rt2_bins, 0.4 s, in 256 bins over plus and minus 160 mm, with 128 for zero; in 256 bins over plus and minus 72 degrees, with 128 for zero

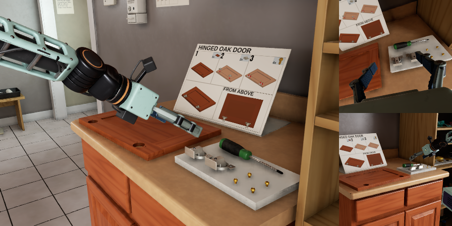R 767 15 124, 76 30 -57, 37 -93 1, 125. Base. Camera 583 -700 378, 21 93 -29, 97 -22 -3

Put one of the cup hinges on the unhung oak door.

0 143 137 102 128 128 128 135 128 128 128
